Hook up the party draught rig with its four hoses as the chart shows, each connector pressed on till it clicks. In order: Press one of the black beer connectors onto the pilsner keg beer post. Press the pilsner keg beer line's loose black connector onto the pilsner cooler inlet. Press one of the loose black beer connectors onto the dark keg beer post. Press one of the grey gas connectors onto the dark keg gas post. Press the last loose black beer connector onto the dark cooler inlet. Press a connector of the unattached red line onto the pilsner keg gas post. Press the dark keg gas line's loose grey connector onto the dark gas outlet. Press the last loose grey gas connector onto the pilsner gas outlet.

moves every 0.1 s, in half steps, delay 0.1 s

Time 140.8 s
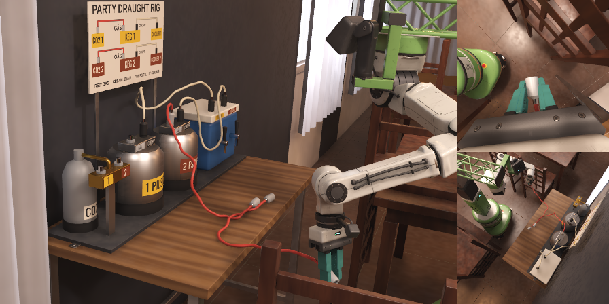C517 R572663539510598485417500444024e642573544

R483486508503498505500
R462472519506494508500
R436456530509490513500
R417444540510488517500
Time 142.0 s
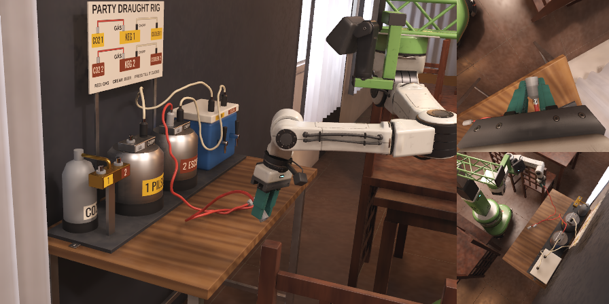C517 R524630563477597506435489425024e618571542

R409444569513486520500e441500505
R413450578513486520500e440502507
R415454585513486522500e437502510
R416456587513486522500e434504513
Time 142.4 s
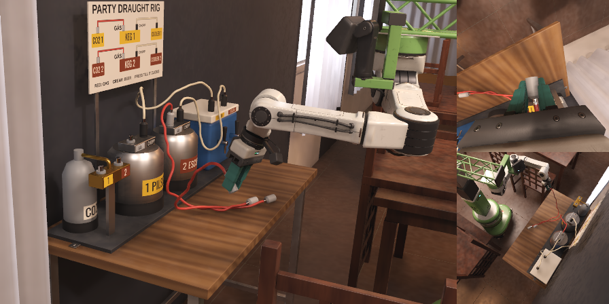C517 R505619579462592512445488418024e604570543

R415456591515486523500e431514518
R413454592515488523500e425530525
R413454590513488522500e424528529
R416456587513486520500e423510531
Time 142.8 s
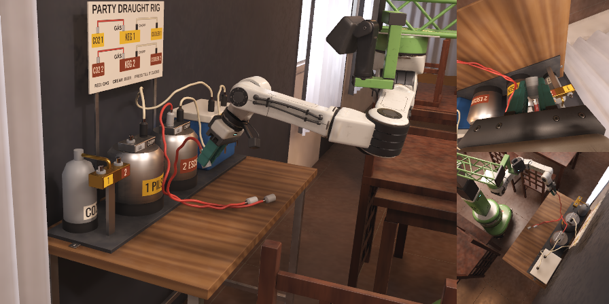C517 R487610598448584516455489412024e589574548

R417456585513486520500e425498533
R415462585513486522500e423500539
R412472586513486522500e424502544
R410482586513486522500e424508550
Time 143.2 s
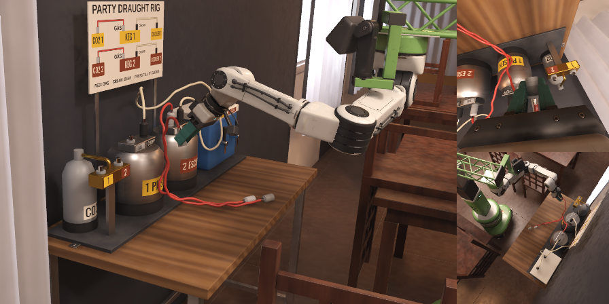C517 R469602616435574518465492407024e572574557

R407488584513486522500e427514555
R405496582513486522500e427518563
R409500577511486520500e430518568
R413504568511488520500e438522568
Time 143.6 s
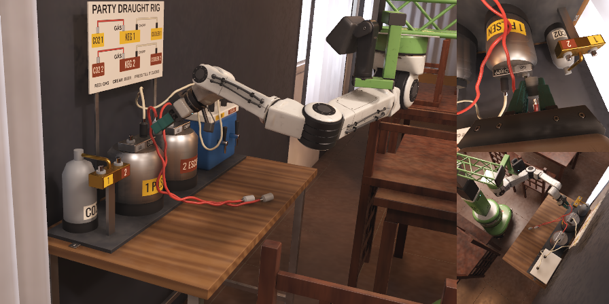C517 R449601634423562517476497403024e556577570

R422510549508490515500e453520558
R434514530507492512500e464516548
R450516515
R467514506501498504500
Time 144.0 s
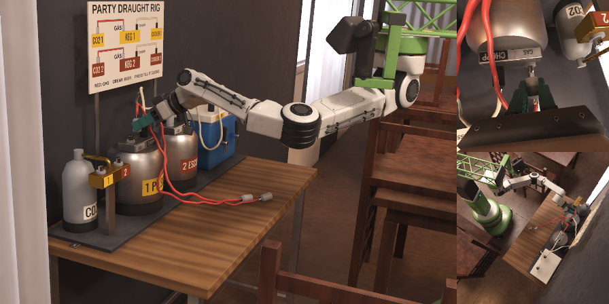C517 R435604642418554516481500402024e548580581

R485506500
R496502499
hold
hold
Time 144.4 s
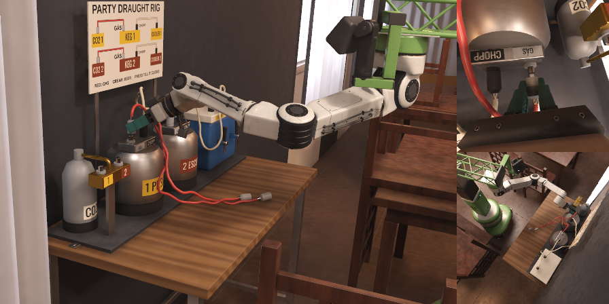C517 R433605642417554516481500402024e547581582

hold
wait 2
R501502498500498500500
R501508498
R500510500
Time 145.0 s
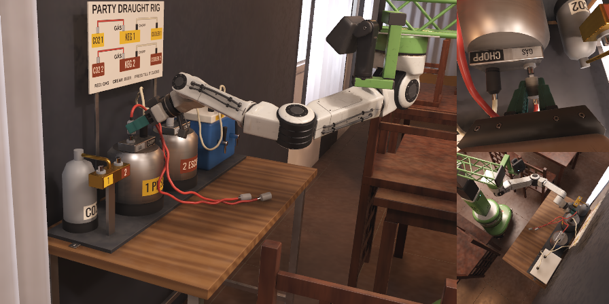C517 R433605642417554515482500402024e547582582

R500510500
R500510500
R502510501
R502510499
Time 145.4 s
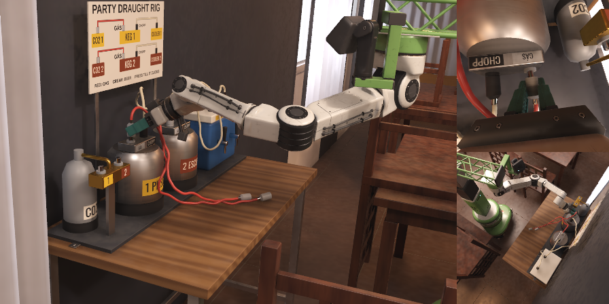C517 R433607642417553515482500402024e548583582

R502512499
R502516499
R504520499
R504520499
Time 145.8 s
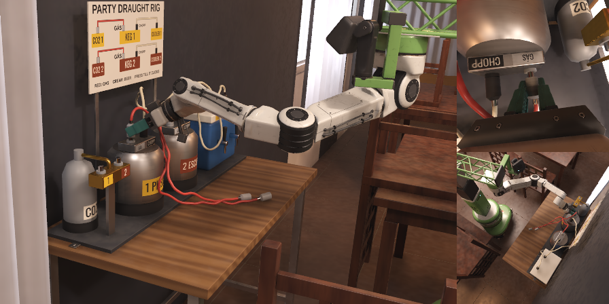C517 R433608642416552515482500402024e548584582

R504520499
R505524497
R507526498
R505530497
